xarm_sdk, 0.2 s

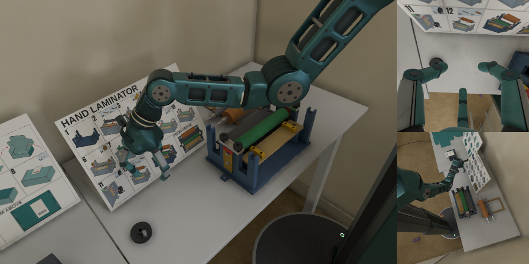R 501 274 151, -3 -1 -100, -72 -69 3, 69, tips 0 -43 153, 37 22 153, -37 21 153. Base. Camera 133 629 695, 39 -64 -66, -88 -46 -7
arm.set_servo_cartesian([501.0, 273.8, 151.4, 178.3, 0.7, -46.4])
arm.set_gripper_position(396)
arm.move_thumb(0.0, -42.6, 152.8)
arm.move_index(37.3, 21.5, 152.6)
arm.move_middle(-36.9, 21.3, 152.7)
base.move(0.0, 0.0, 0.0)

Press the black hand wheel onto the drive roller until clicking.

arm.set_servo_cartesian([502.2, 274.3, 125.8, 178.3, 0.8, -46.4])
arm.set_gripper_position(394)
arm.move_thumb(0.0, -42.0, 152.1)
arm.move_index(37.1, 21.7, 152.7)
arm.move_middle(-36.7, 20.9, 152.3)
base.move(-0.2, 0.0, 0.0)
